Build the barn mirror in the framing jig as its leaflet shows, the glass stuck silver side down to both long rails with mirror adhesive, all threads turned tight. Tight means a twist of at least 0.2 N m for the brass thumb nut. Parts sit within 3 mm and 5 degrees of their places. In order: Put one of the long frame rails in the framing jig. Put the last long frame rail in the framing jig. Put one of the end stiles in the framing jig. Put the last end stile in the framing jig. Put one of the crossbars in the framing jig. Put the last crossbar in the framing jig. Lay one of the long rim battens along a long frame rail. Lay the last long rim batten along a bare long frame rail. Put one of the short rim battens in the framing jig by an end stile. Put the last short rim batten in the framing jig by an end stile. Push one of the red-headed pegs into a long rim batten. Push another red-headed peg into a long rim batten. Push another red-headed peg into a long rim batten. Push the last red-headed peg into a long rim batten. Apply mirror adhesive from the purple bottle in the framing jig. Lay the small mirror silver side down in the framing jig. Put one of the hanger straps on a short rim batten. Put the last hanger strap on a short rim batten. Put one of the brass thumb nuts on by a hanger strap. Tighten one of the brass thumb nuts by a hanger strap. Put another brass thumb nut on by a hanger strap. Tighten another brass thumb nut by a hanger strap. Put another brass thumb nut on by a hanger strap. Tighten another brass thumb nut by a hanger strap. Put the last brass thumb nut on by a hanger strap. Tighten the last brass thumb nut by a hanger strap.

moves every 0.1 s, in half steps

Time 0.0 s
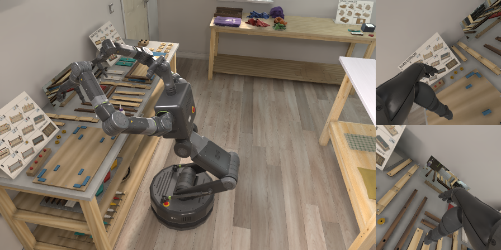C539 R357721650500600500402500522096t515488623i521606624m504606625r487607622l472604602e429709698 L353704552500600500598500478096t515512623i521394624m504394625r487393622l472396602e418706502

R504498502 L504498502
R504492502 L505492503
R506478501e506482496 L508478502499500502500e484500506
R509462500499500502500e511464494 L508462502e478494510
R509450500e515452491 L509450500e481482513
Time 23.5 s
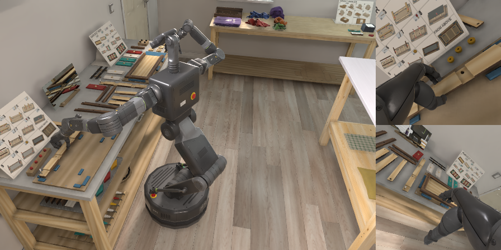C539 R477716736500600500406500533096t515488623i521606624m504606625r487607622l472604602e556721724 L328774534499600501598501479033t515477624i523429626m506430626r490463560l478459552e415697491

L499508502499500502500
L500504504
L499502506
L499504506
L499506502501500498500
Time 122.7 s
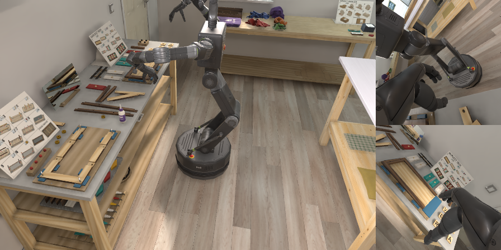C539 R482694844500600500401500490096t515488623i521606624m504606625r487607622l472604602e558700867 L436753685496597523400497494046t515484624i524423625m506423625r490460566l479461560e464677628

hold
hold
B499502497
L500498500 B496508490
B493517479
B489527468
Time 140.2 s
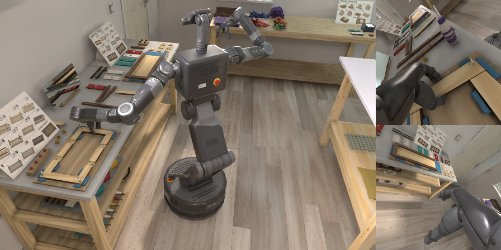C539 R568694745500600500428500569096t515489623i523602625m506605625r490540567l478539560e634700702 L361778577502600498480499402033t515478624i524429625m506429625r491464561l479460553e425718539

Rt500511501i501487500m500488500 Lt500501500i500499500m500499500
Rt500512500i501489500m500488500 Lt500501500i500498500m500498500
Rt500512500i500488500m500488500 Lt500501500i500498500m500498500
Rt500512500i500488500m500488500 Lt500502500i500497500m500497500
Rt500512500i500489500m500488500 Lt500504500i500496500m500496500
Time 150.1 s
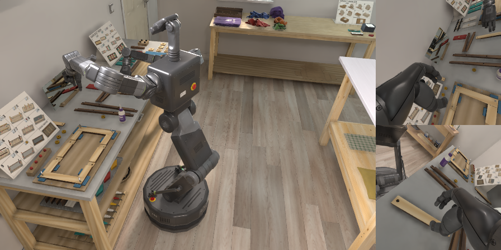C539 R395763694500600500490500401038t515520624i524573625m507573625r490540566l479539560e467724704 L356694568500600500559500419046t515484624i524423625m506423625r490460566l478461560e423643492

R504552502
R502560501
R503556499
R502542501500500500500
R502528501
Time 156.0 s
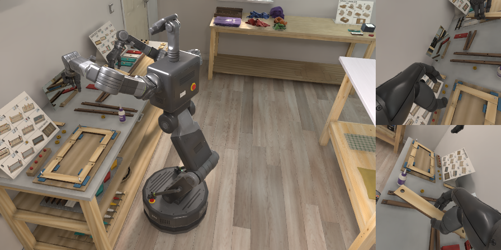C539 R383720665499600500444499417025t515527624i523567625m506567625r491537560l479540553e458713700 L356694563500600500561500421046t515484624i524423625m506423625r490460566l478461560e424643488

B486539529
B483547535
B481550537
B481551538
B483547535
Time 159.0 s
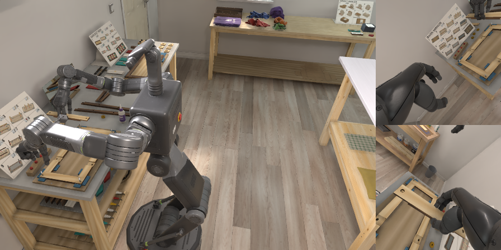C539 R347719537499600500481500402025t515527624i523567625m506567625r491537560l479540553e401713599 L363694432500600501587500452046t515484624i524423625m506423625r490460566l478461560e455643391

hold
R502516490
R504536478
R505558465
R504574458
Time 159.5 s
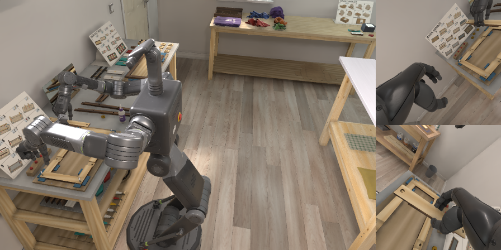C539 R347729532499600500481500402025t515527624i523567625m506567625r491537560l479540553e402717597 L363695432500600501587500452046t515484624i524423625m506423625r490460566l478461560e455643391

R506582452
R506584452
R506584452
R504584453
R505582456
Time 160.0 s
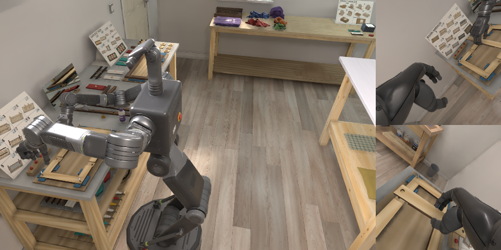C539 R348749520499600500481500402025t515527624i523567625m506567625r491537560l479540553e405729590 L363694432500600501587500451046t515484624i524423625m506423625r490460566l478461560e455642391

R505580460
R505580469
R503578479
R502562490
R502542496
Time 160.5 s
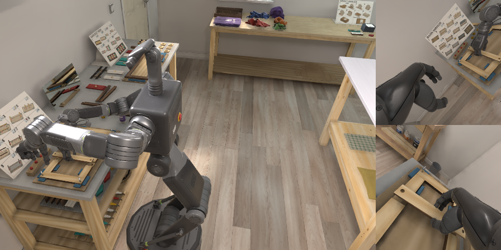C539 R348771512499600500481500402025t515527624i523567625m506567625r491537560l479540553e409737584 L363694432500600501587500451046t515484624i524423625m506423625r490460566l478461560e455642391

R502520501
hold
hold
hold
R500498500503498499500
R500500500507498499500
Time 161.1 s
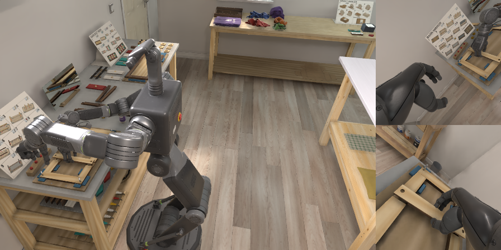C539 R348773512499600501482501402025t515527624i523567625m506567625r491537560l479540553e409738584 L363694432500600501587500452046t515484624i524423625m506423625r490460566l478461560e455642391

R500502500509500500500
R499502502506500501500
R500500500506500501500
R502502501507500499500
R500502500507498499500
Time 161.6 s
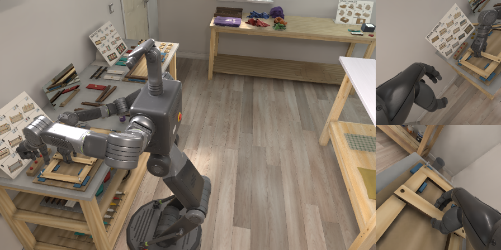C539 R348774512500600508482508402025t515527624i523567625m506567625r491537560l479540553e408736582 L363694432500600501587500451046t515484624i524423625m506423625r490460566l478461560e455642391

R500502500506498501500
R502502501505500503500
R502504501
R502504501
hold
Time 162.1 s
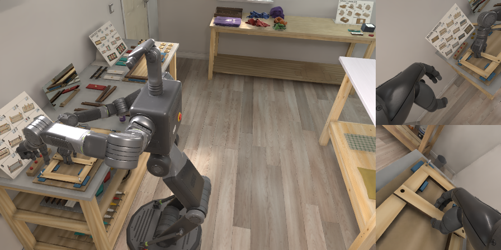C539 R348775512499599511483511402025t515527624i523567625m506567625r491537560l479540553e407736581 L363694432500600501587500451046t515484624i524423625m506423625r490460566l478461560e455642391

R504500502
R505500503
R504502502498500499500
R501502503499500497500
R499502502500500496500
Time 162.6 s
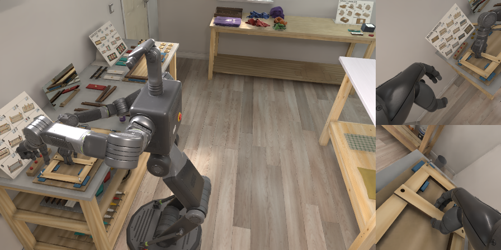C539 R349776512500599511483511402025t515527624i523567625m506567625r491537560l479540553e408736581 L363694432500600501587500452046t515484624i524423625m506423625r490460566l478461560e455642391

R499500502500500496500
R501500498
R501500498498500499500
R500502500493500501500
R500502504488500503500
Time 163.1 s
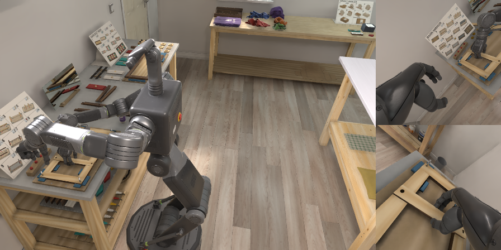C539 R348777512501600508483508402025t515526624i523567625m506566625r491537560l479540553e408737580 L363694432500600501587500451046t515484624i524423625m506423625r490460566l478461560e455642391

R501504507485500504500
R501506507488500503500
R500504504492500503500
R501500503
R501500503
hold
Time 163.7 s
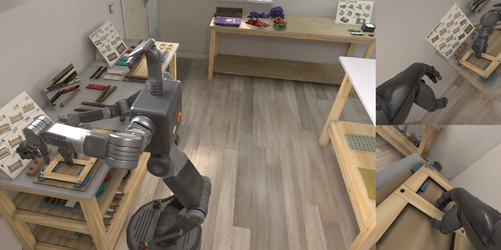C539 R348778512499600500483500402025t515526624i523567625m506566625r491537560l479540553e410740583 L363694432500600501587500452046t515484624i524423625m506423625r490460566l478461560e455642391

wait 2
Rt500508498i500496499m500496499
Rt500499500i500499500m500499500
R501500503498500499500i500501500m500501500
Rt500499500i500502500m500502500
Rt500499500i500502500m500502500
Rt500497500i500503500m500503500
Rt500497500
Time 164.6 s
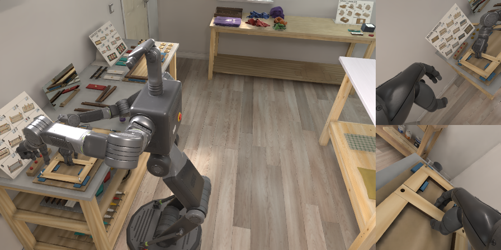C539 R348778512499600499483499402031t515524624i523570625m506570625r491537560l479540553e411740583 L363694432500600501587500451046t515484624i524423625m506423625r490460566l478461560e455642391

Ri500502500m500503500r500501501l500500502
Rt500498500i500502500l500500503
Rm500502500r500502504l500499503
hold
Rl500500502
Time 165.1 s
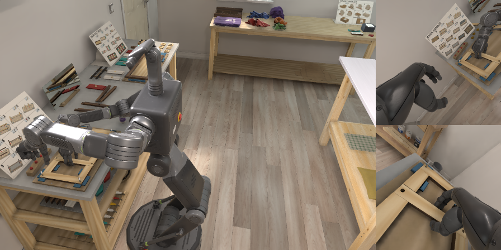C539 R348778512499600499483499402037t515521624i523573625m506573625r491538563l479539556e411740583 L363694432500600501587500452046t515484624i524423625m506423625r490460566l478461560e455642391

Rl500500502
Rr499501501
R502490501l500500502
R502478501r500501501
R501462503r500501501
R499444506
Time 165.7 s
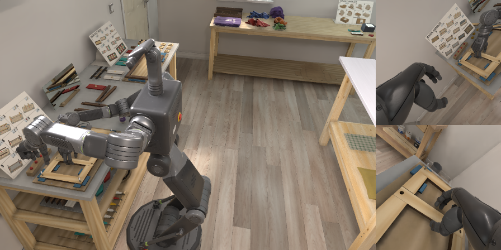C539 R348775512499600499483499402037t515521624i523573625m506573625r490540565l479540559e410739584 L363694432500600501587500452046t515484624i524423625m506423625r490460566l478461560e455642391

R498430514
R495422524
R492420541
R489422557
R486424568
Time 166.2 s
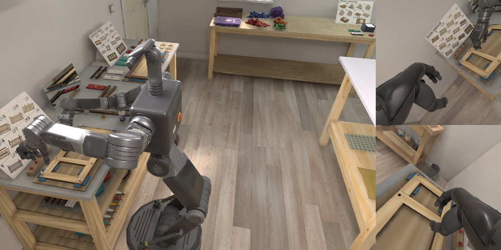C539 R347756518499600499483499402037t515521624i523573625m506573625r490540566l479540559e406731589 L363694432500600501587500451046t515484624i524423625m506423625r490460566l478461560e455642391

R486422573
R486424573
R485424575
R485424575
R485424575
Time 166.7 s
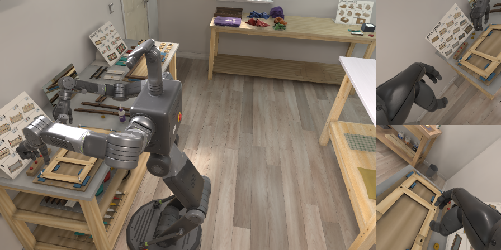C539 R342734539499600499483499402037t515521624i523573625m506573625r490540566l479540559e404720598 L363694432500600501587500452046t515484624i524423625m506423625r490460566l478461560e455643391

R485422577
R485424575
R487432567
R491446553
R496466533
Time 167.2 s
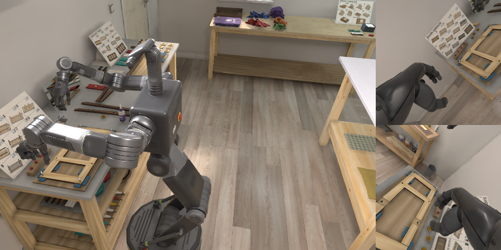C539 R339718556499600499483499402037t515521624i523573625m506573625r490540566l479540559e402708604 L363694432500600501587500452046t515484624i524423625m506423625r490460566l478461560e455643391

R499484517
R500496504
hold
hold
B499497503
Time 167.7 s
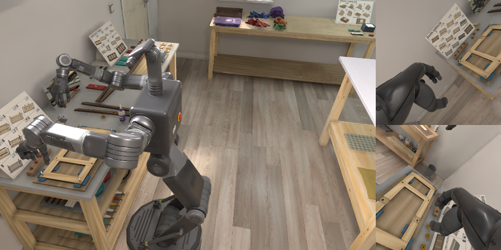C539 R338715558499600499483499402037t515521624i523573625m506573625r490540566l479540559e401706604 L363694432500600501587500452046t515484624i524423625m506423625r490460566l478461560e455643391

B498488513
B495475528
R507498510500500500500 B493462542
B491451553
B491443561
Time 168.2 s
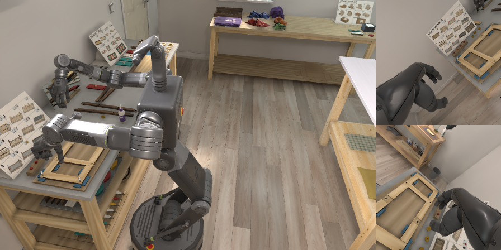C539 R339715558500600500494500400037t515521624i523573625m506573625r490540566l479540559e397706611 L378694435500600501592500462046t515484624i524423625m506423625r490460566l478461560e474642405

B490438567
B490439567
B491440566
B492446559
B492453551
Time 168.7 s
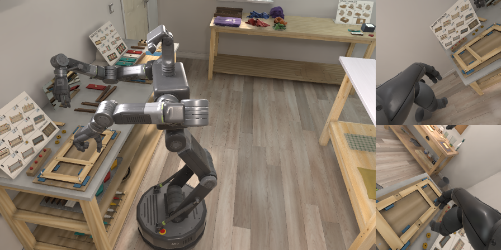C539 R342715558500600500516500401037t515521624i523573625m506573625r490540566l479540559e385706622 L406694447500600500598500483046t515484624i524423625m506423625r490460566l478461560e509643440

B494465539
R499498497 B496477525
B498490511
hold
hold
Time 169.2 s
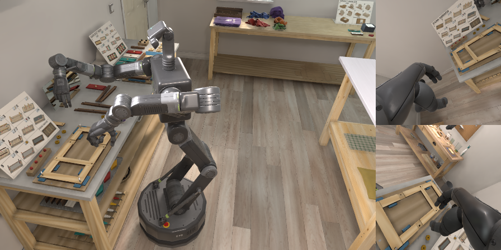C539 R342715558500600499526500403037t515521624i523573625m506573625r490540566l479540559e380706625 L417694454500600500600500493046t515484624i524423625m506423625r490460566l478461560e519643454

hold
hold
hold
Ri500501500
R502498501t500496501i500505501m500496498
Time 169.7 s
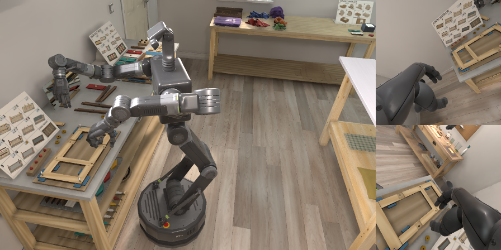C539 R342715558500600500526500403037t515521624i523573625m506573625r490540566l479540559e380706625 L417694453500600500600500493046t515484624i524423625m506423625r490460566l478461560e519642454

Rt500487502i498516502m499483487
Rt500476501i495523501m499472468
Rt500474498i494525497m500478459
Rt500481497i494516497m501490467
Rm501498486
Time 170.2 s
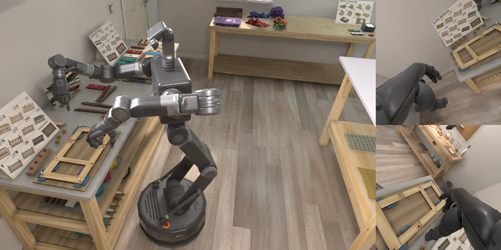C539 R342715557500600500526500403067t515491624i517604624m506544581r490540566l479540559e380706625 L417694453500600501600500493046t515484624i524423625m506423625r490460566l478461560e519643454

Rm500499494
Rm500500497
hold
hold
R492514518499504506500t500506501i500498500
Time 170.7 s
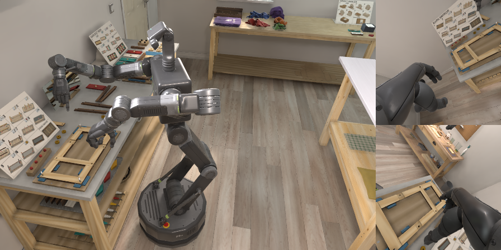C539 R342715557500600500526500403071t515488623i515604624m506544575r490540566l479540559e380706625 L417694453500600501600500493046t515484624i524423625m506423625r490460566l478461560e519643454

R479534536500510513500t500512501i500493501
R465556557499518522500t500515501i500489501
R457568566499522526500t500513500i500492499
R454576571498522528500t500513500
R452576570499522530500t500513500i500493499
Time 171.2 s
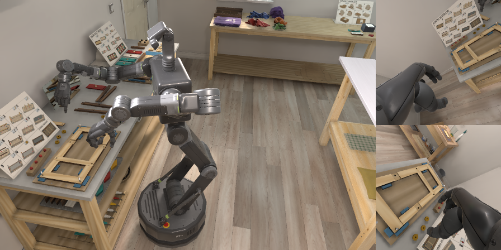C539 R332730571481598501510503401044t515507624i515590625m506544575r490540566l479540559e385717640 L417694453500600501600500493046t515484624i524423625m506423625r490460566l478461560e519643454

R453574569499524530500t500513500i500489500
R453574569500524529500t500510500i500487500
R453576569498522528500t500503500i500488500
R455578565498522528500t500501500i500495500
R460582559499520526500t500501500i500496500
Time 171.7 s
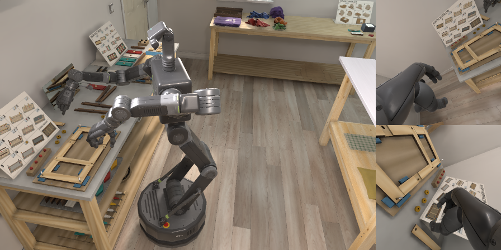C539 R320748587459591506491502400024t515520624i515574625m506543575r490540566l479540559e396729654 L417694453500600501600500493046t515484624i524423625m506423625r490460566l478461560e519643454

R468582547500516520500t500499500i499500500
R482570529500510513500t500504499i500494499m500500499
R492552512t500502500i500498500m500500499
R498528504t500504500i500496500
Rt501510498i501491498m500500498r500500497l500500498
